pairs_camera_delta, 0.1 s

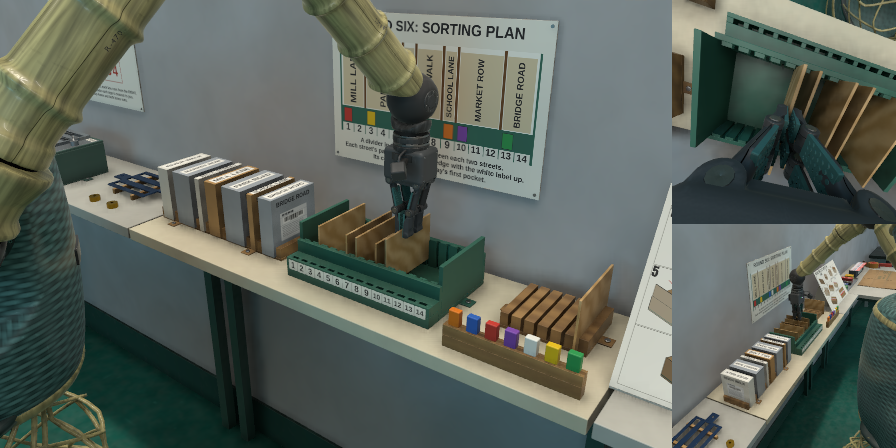R 132 1 1148, 2 92 40, -77 -24 59, 3. Base. Camera 585, -3 -92 -40

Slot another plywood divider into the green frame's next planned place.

position x=+0 y=+12 z=+4 rotation rx=+0.0 ry=+0.1 rz=-0.1 grip=-3 | base forward=+0 left=+0 turn_left=+0.0
